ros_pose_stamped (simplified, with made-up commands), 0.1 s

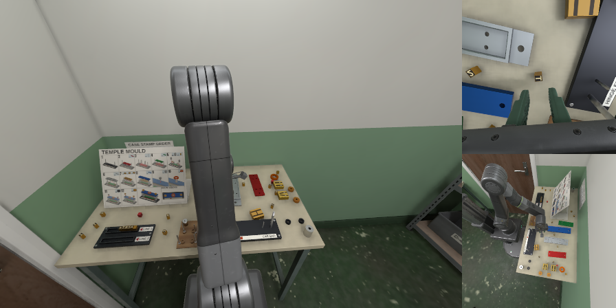R 424 -12 68, 0 1 -100, -96 -30 0, 28. Base. Camera -81 -6 678, 83 -6 -56, -7 -100 0
pose: {position: {x: 0.4238, y: -0.0117, z: 0.0681}, orientation: {x: -0.805, y: 0.593, z: 0.003, w: 0.003}}
gripper: {position: 0.0284}
base: {forward: 0.0000, left: 0.0000, turn_left: 0.000}

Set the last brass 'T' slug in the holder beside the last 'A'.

pose: {position: {x: 0.4281, y: -0.0252, z: 0.0625}, orientation: {x: -0.809, y: 0.587, z: 0.000, w: -0.001}}
base: {forward: 0.0000, left: 0.0001, turn_left: 0.000}
